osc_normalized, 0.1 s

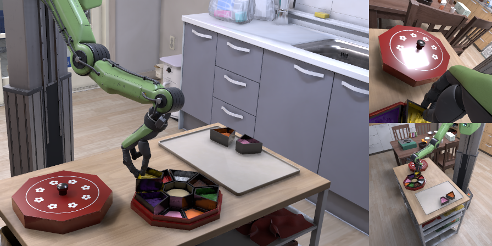R 495 -361 87, 20 -5 -98, -97 -17 -19, 0, tips 15 38 124, 25 52 125, 6 54 125, -10 43 56. Base. Camera 1084 -1505 788, -34 85 -39, 92 39 5

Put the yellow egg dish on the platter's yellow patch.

[0.000, -0.001, -0.044, 0.007, -0.004, -0.001, 0.99, 0.000, 0.000, 0.000, 0.000, 0.000, 0.000, 0.000, 0.000, 0.000, 0.000, 0.000, 0.000, 0.000, 0.000, 0.000]
